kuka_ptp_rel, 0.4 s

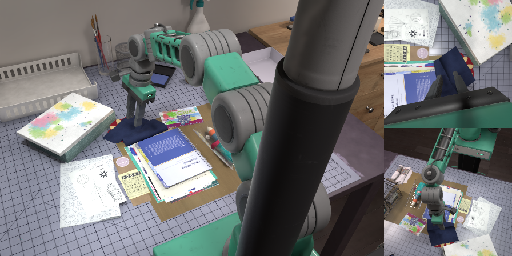R joints 3 53 14 52 -17 57 88, 696 31 841, 6 16 -99, 97 22 9, 33. Torso joints 536. Camera -202 325 1624, 65 -37 -66, -46 -89 4

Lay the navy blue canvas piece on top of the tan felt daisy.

PTP_REL {A1 -5.02, A2 5.19, A3 -0.86, A4 -4.61, A5 13.10, A6 3.41, A7 -17.44}
